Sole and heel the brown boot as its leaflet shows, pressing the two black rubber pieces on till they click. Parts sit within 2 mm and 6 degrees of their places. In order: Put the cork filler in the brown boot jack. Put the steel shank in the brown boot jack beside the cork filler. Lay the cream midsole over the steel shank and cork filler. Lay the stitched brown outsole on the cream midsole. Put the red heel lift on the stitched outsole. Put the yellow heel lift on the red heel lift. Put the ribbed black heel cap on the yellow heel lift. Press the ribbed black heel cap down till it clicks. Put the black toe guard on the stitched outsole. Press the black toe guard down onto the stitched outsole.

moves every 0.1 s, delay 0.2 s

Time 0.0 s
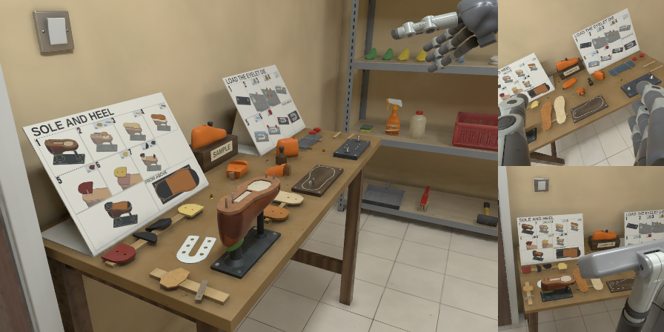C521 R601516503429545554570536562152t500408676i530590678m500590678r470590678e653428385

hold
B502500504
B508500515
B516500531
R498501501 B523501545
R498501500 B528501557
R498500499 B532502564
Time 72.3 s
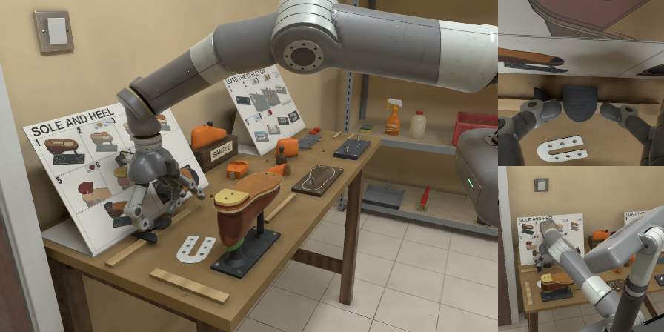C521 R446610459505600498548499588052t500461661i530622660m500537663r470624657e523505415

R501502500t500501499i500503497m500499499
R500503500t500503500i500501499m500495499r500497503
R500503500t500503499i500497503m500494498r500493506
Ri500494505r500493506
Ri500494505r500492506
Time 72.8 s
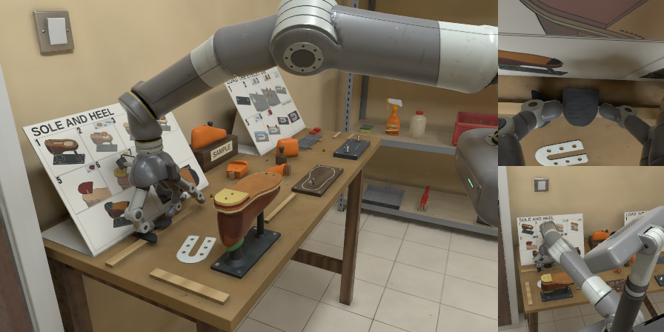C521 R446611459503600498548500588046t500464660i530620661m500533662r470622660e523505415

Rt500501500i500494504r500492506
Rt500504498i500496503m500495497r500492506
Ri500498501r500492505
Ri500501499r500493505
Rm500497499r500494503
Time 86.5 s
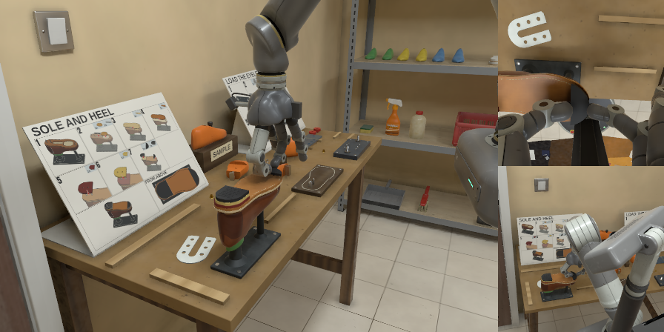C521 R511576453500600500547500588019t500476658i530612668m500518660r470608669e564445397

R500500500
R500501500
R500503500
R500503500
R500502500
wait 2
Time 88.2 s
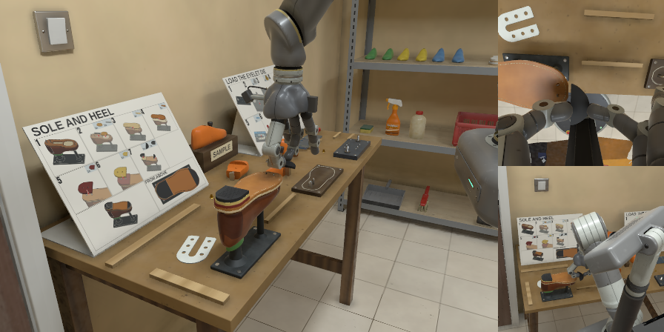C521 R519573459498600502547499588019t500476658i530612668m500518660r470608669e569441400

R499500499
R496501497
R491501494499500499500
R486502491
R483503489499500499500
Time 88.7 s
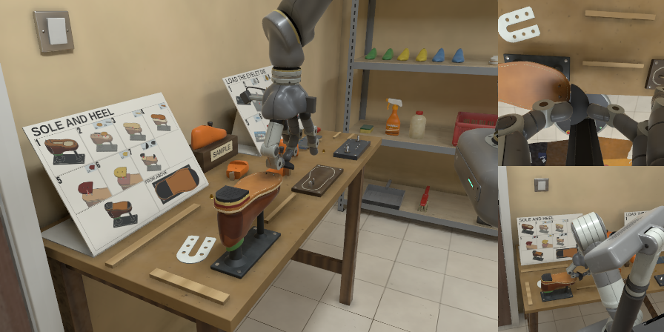C521 R517574457499600502547499588019t500476658i530612668m500518660r470608669e568442399

R487505491498500499500
R492505495
R497503498
hold
R500500500
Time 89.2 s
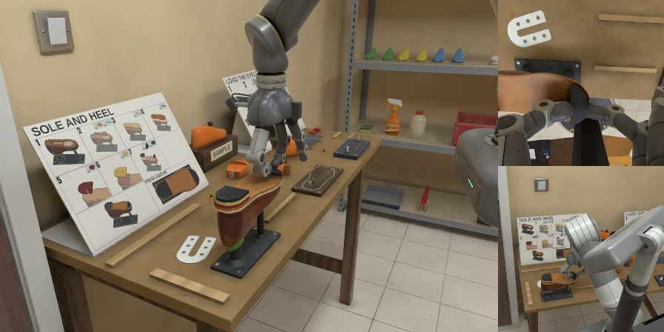C521 R511576453500600500547500588019t500476658i530612668m500518660r470608669e564445397

hold
hold
hold
R500501500
R500503500
R500503500
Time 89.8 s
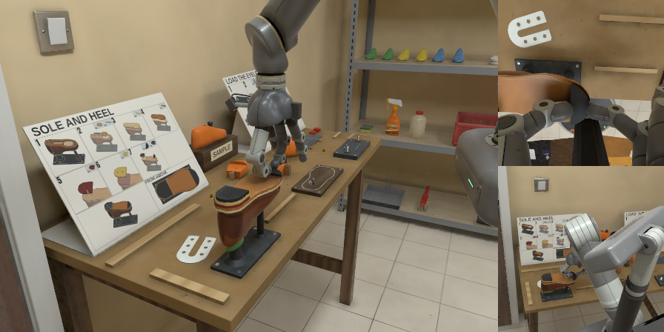C521 R511576453500600500547500588019t500476658i530612668m500518660r470608669e564445397

R500502500
hold
hold
R501497499501500501500
R502493496501500502500
R501493487501500501500
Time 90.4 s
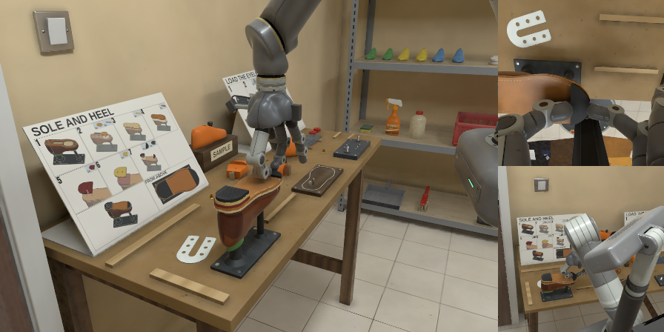C521 R511577453500600500547500588019t500476658i530612668m500518660r470608669e563445397

R499494480502500500500
R498496480
R500497485
R500499493
hold
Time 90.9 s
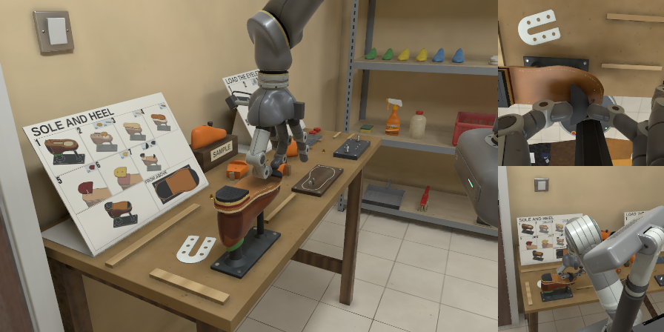C521 R511574445498600503547499588019t500476658i530612668m500518660r470608669e570442392

hold
hold
R500500505
R500501511499500499500
R500502517
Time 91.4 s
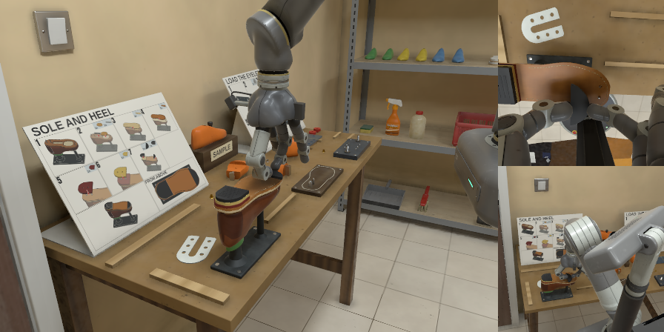C521 R511573444498600502547499588019t500476658i530612668m500518660r470608669e569442392

R501503520498500499500
R500504516
R500505509
R500504504
hold
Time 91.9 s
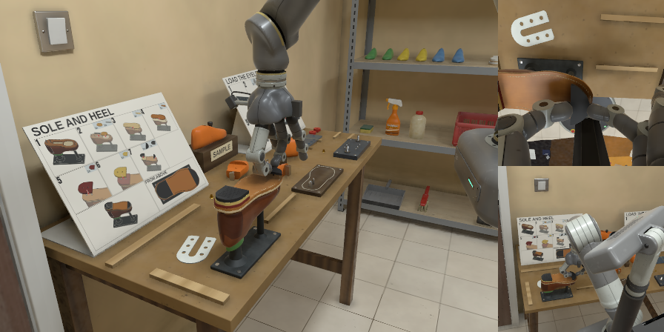C521 R511575453500600500547500588019t500476658i530612668m500518660r470608669e564444397

hold
hold
hold
R501501500
R501502500
R500503500
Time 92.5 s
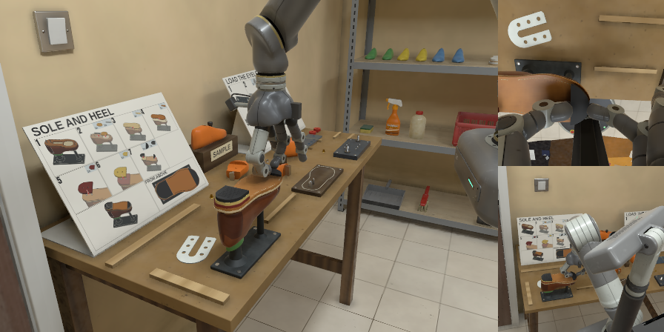C521 R511576453500600500547500588019t500476658i530612668m500518660r470608669e564444397

hold
hold
hold
R501497499500500501500e503499496
R503494500501500502500e508495496
R511493506502500502500
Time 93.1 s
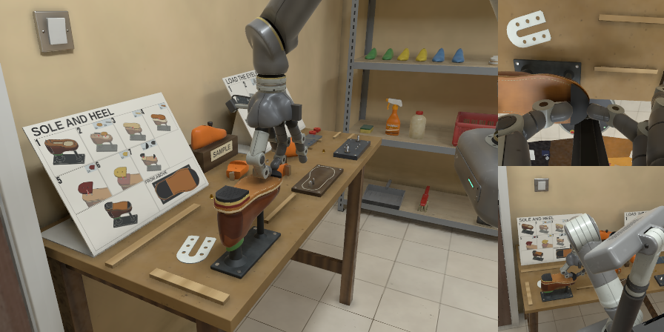C521 R511577453500600500547500588019t500476658i530612668m500518660r470608669e564445397

R518494513
R517495514501500500500
R512497510
R506499504
hold
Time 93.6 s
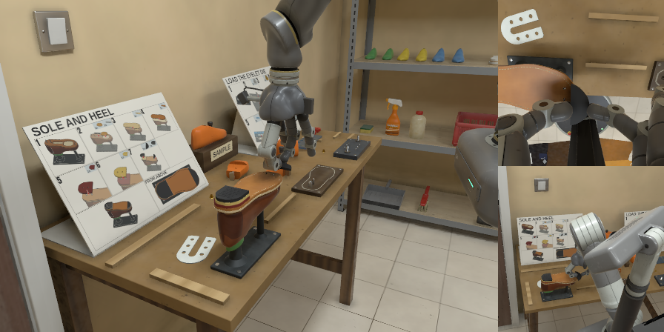C521 R517574458497600502547499588019t500476658i530612668m500518660r470608669e569441399

R500500501501500499500
R500500500
hold
R499500500
R496501497499500500500
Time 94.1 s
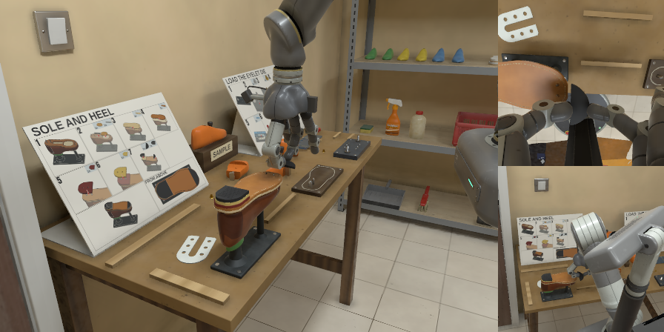C521 R519573459498600503547498588019t500476658i530612668m500518660r470608669e569441399

R492501494
R487502491498500499500
R484503488498500498500
R486505491
R492506494499500500500
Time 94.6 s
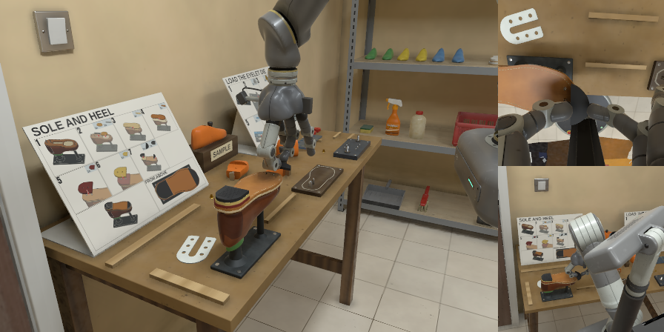C521 R514574455499600501547499588019t500476658i530612668m500518660r470608669e566443397

hold
R499501500
hold
hold
hold
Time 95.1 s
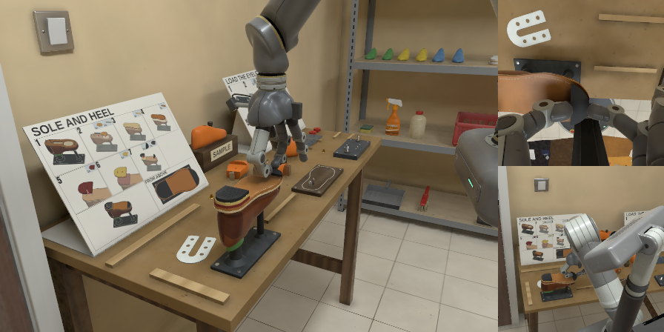C521 R511576453500600500547500588019t500476658i530612668m500518660r470608669e563445397

R500501500
R500502500
R500503500
hold
hold
R501501500t500501500i500503498
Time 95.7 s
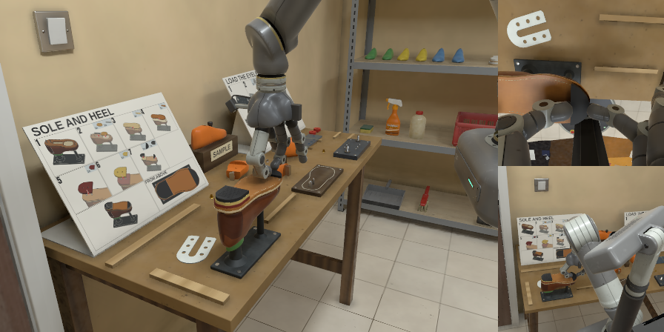C521 R511577453500600500547500588019t500476658i530612668m500518660r470608669e563445397

R501502500i500501499m500499500
Rt500499500i500501500m500501500
R500500500t500498500m500502500
R500495500t500496500m500504500
R500490500t500497500i500499501m500504500
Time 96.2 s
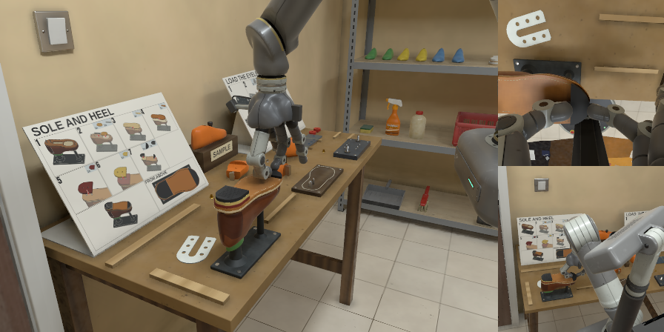C521 R511577453500600500547500588020t500476658i530613667m500519660r470608669e563445397

R500488500i500506495m500504500r500507495
R500490500i500507494r500511493
R500494500i500509493r500513491
Ri500508493
Ri500506495r500505496
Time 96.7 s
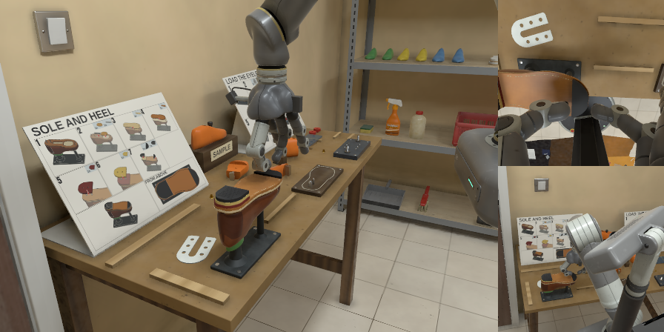C521 R511572453500600500547500588028t500473658i530618663m500524660r470619662e566443397

Rr500503497
R500501501i500505496r500502498
R503503505i500503497
R505506510
R505509511
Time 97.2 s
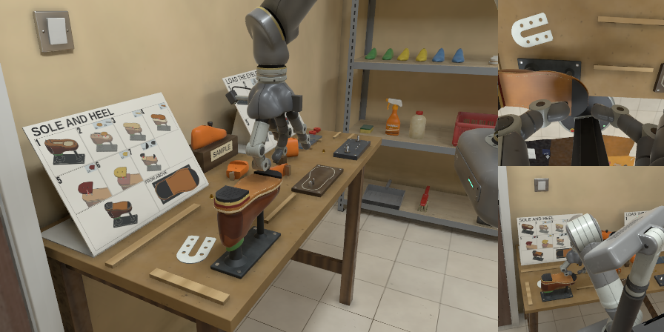C521 R511572453500600500547500588028t500473658i530624658m500524660r470624658e566443397

R504510508
R503509504
R501507502
R501506501
R501508501t500501501
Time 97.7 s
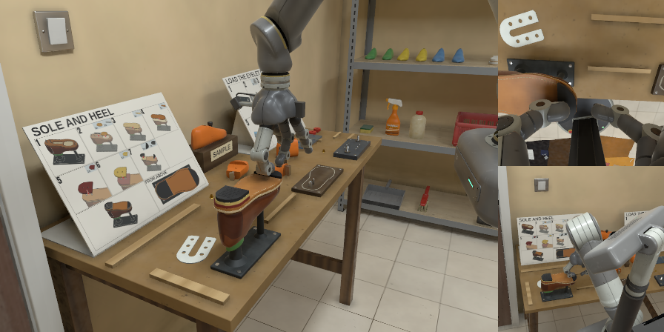C521 R513577457500600500547501588028t500473657i530625657m500524660r470624657e563445400

Rt500501502
R501506501
R501501502t500500504
R501496502
R501492501t500500504
R501489500t500500501
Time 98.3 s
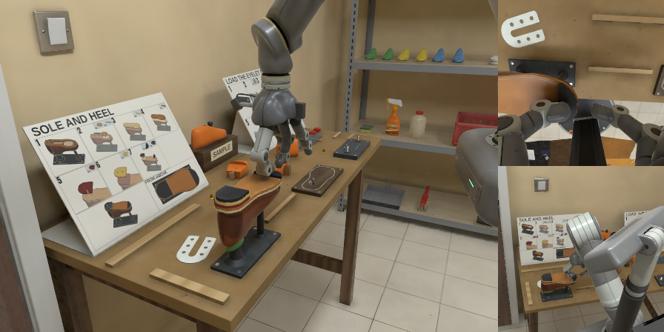C521 R513577457499600499547501588028t500473657i530625657m500524660r470624657e563445400

R500492500t500500499
hold
hold
Rt500500499
hold
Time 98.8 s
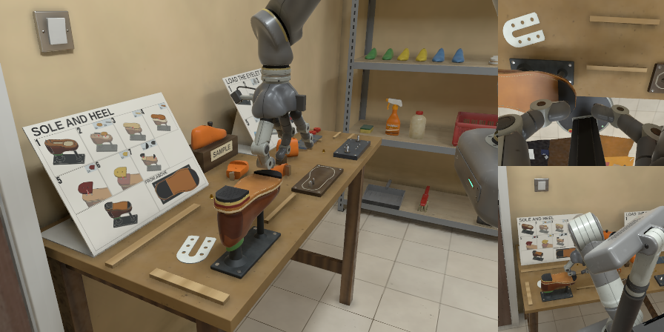C521 R513573458500600500547500588028t500473659i530625657m500524660r470624657e565443399

R500505500
R500511500
R500511500
R501507500
R501506500
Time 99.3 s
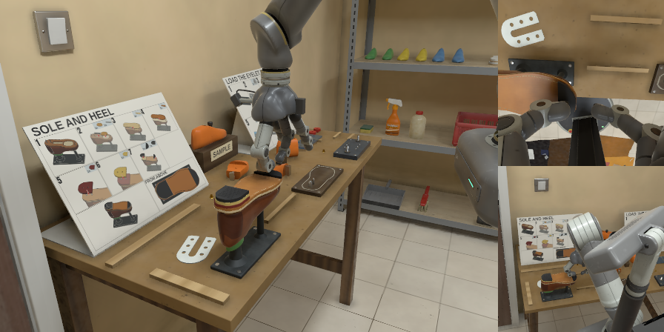C521 R513575458500600500547500588028t500473658i530625657m500524660r470624657e564444400

R501508501
R501510501t500499502
R501511501t500499504
Rt500498505
hold
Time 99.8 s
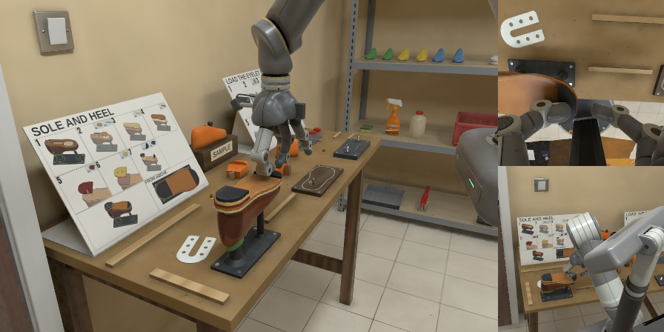C521 R513577457499600499547501588026t500475654i530625657m500524660r470624657e562445400

R502503502t500497507
R502497502
R501492501t500497507
R500489500
R500491500t500500499
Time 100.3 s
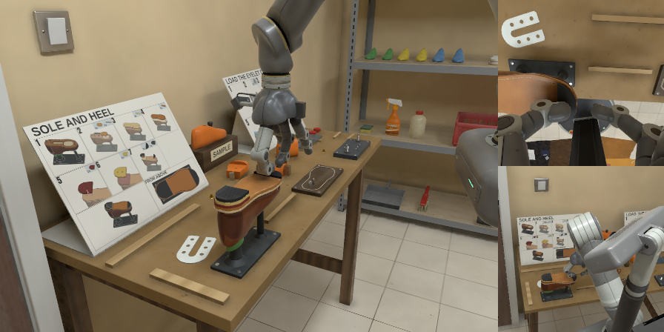C521 R513576458499600499547501588028t500473659i530625657m500524660r470624657e564444400

Rt500501497
Rt500502496
Rt500501498
R500501500
R500505500
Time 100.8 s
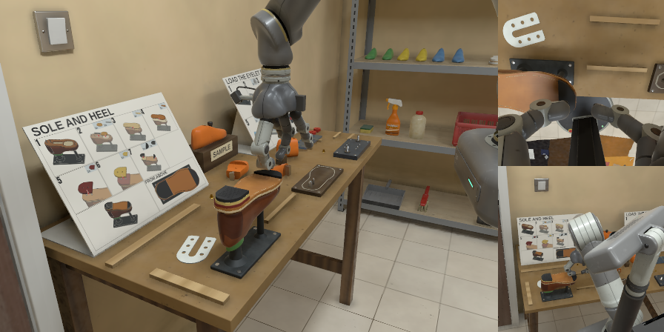C521 R513573458500600500547500588028t500473658i530625657m500524660r470624657e565443399

R500510500
R500510500
R501508500
R501507500
R501508501
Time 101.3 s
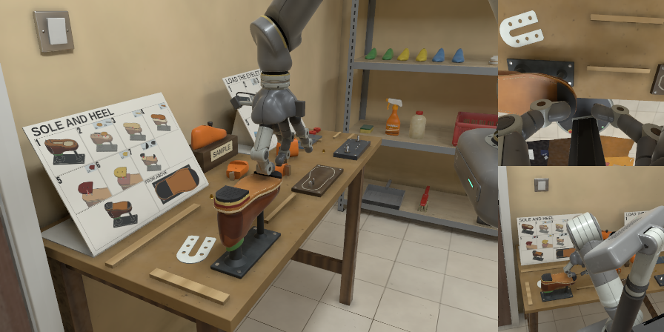C521 R513576458500600500547500588027t500474657i530625657m500524660r470624657e563444400

R501510501t500499502
R501512501
R501513502t500498505
R502514503t500497506
R502514503
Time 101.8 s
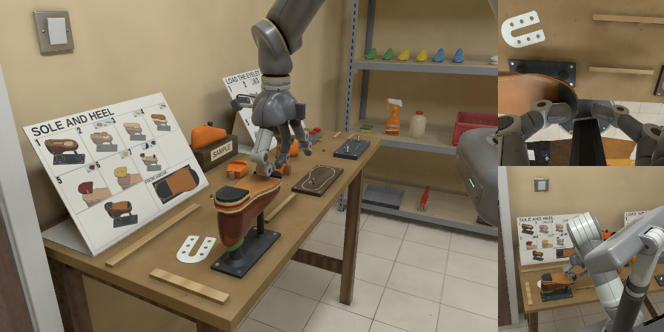C521 R513577457499600499547502588026t500475653i530625657m500524660r470624657e562445401

R502513503t500496508
R502506503
R502498503t500495510
R501492502t500495509
R501489500
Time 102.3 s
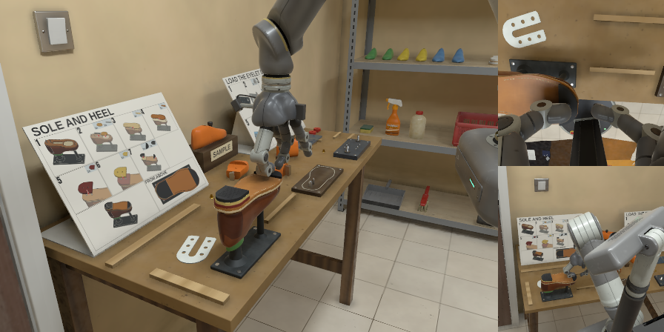C521 R513577457498600498547502588027t500474656i530625657m500524660r470624657e564444401

R500491499
Rt500502497
Rt500503495
hold
R500499500t500498497m500504500
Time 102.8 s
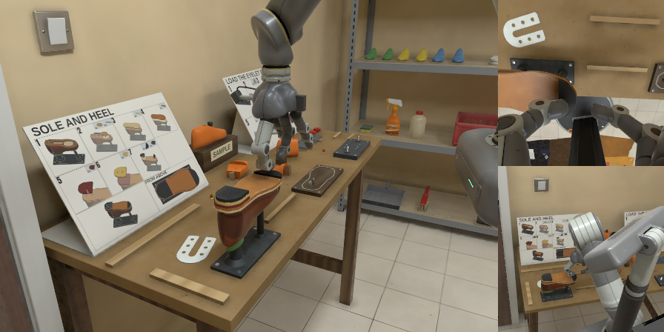C521 R513573458500600500547500588030t500471662i530625657m500524660r470624657e565443400

R501491500t500490501m500513504e505497496
R502482499501500502500t500486509m500516513
R505475497503500506500t500485514
R509471496504500508500t500490511m500509509
R510472497504500509500
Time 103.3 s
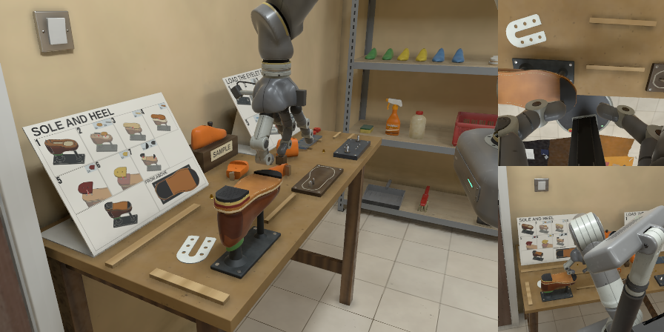C521 R514568457497600501547500588053t500462664i530625657m500538669r470624657e573439398

R509475497503500508500t500497502
R508478497503500507500t500497501e550483519
R506482497503500506500t500501499e546487526
R505486498502500505500t500501499e542491532
R504488498502500504500t500501499e542495541
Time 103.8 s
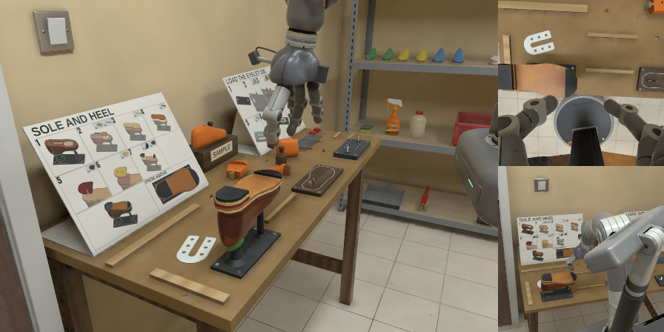C521 R518553456481598508547502588069t500452674i530625657m500545675r470624657e601428407

R504488498502500504500e542499545
R505487498502500504500e537502537
R503489498502500503500e527503525
R501494499e513502511
Re502500502
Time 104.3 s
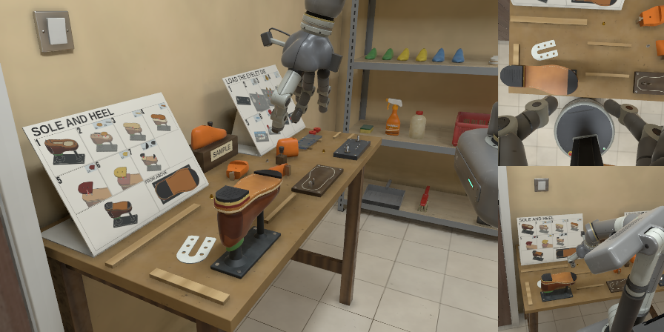C521 R521546455473596511547503588068t500454673i530625657m500545675r470624657e621428427

R500500500500500500500
R500500500
hold
hold
hold
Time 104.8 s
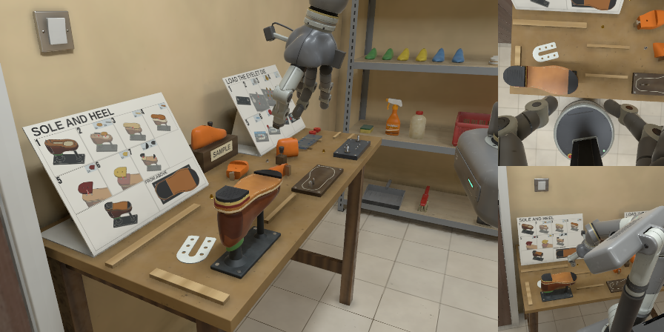C521 R521546455472595512547502588068t500453673i530625657m500545675r470624657e622428428

hold
hold
hold
hold
hold
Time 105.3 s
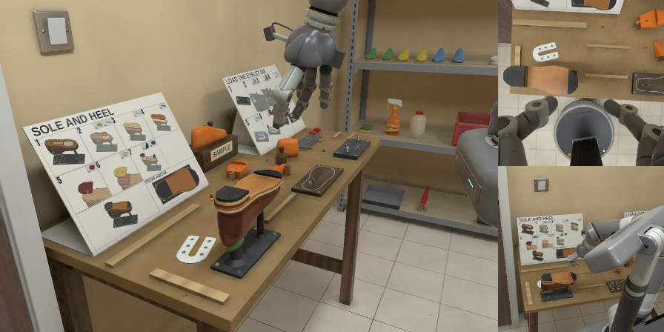C521 R521546455472595512547502588068t500453673i530625657m500545675r470624657e622428428

hold
hold
hold
hold
hold
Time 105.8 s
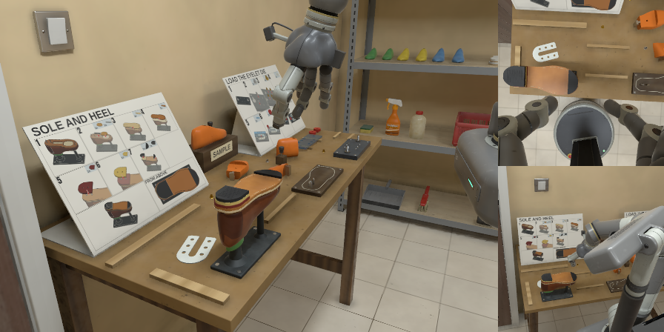C521 R521546455472595512547502588068t500453673i530625657m500545675r470624657e622428428

done
